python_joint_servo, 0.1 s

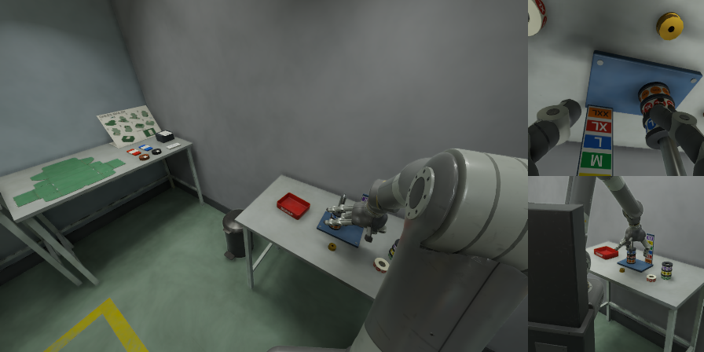R joints 21 11 -4 120 1 31 -110, 554 -210 927, 36 -10 -93, 35 94 4, 72, tips 0 -49 176, 30 124 157, 0 47 178, -30 125 157. Torso joints 657. Base. Camera 28 160 1544, 82 4 -57, 4 -100 0
arm.servo_j([0.373, 0.196, -0.066, 2.100, 0.025, 0.549, -1.914])
arm.gripper.move(0.072)
arm.move_thumb(0.000, -0.049, 0.176)
arm.move_index(0.030, 0.124, 0.157)
arm.move_middle(0.000, 0.047, 0.178)
arm.move_ring(-0.030, 0.125, 0.157)
torso.move(0.657)
base.move(0.000, 0.000, 0.000)

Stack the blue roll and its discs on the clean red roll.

arm.servo_j([0.314, 0.186, -0.032, 2.179, 0.059, 0.380, -1.831])
arm.move_ring(-0.030, 0.124, 0.157)
